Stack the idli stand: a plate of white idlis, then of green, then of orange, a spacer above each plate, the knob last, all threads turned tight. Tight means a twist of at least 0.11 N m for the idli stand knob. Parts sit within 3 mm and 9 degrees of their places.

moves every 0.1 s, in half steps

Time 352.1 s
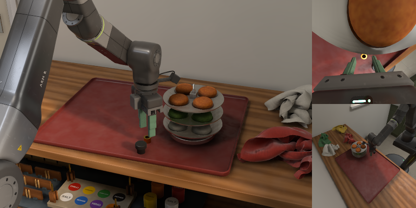C528 R493666518500600500545500411045e451542466

R499504497
R500498500500500500497
R500498500
R499498497500500500497
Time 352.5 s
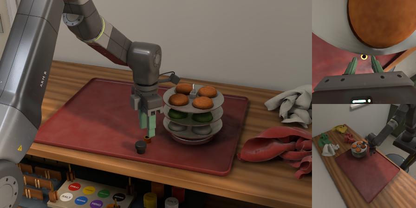C528 R493666518500600500546500411039e452543467

R499500497500500500494
R501508498
R501520498
R499526497
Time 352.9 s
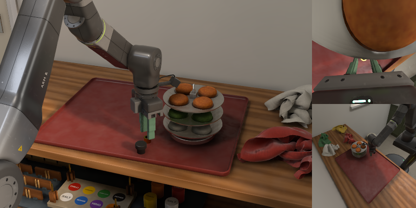C528 R494670518500600500546500411036e452544468

R498528499
R498518499
R499506497
hold
hold
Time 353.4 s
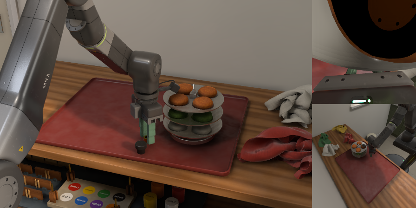C528 R493673518500600500546500411036e453546470

R500500500501500498464
hold
R499498497
hold
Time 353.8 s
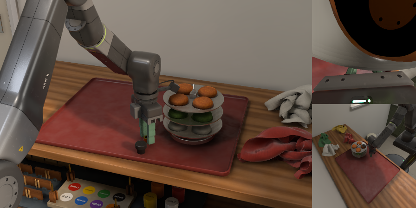C528 R493673518501600500546500411036e453546470

hold
hold
hold
R499486497
